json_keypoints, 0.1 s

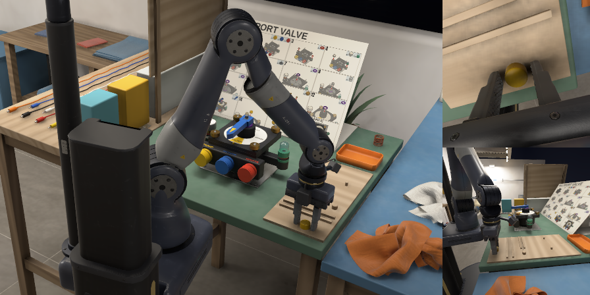R 227 -326 23, 0 0 -100, -25 -97 0, 37. Base. Camera -966 -470 870, 84 27 -48, 32 -95 4
{"arm": {"points": [226.5, -326.2, 142.7, 233.8, -298.3, 22.7, 219.7, -353.6, 22.6]}, "base": [0.0, 0.0, 0.000]}

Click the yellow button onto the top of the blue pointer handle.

{"arm": {"points": [226.5, -326.5, 143.1, 232.9, -302.5, 23.2, 220.8, -350.0, 23.1]}, "base": [-0.2, 0.1, 0.000]}
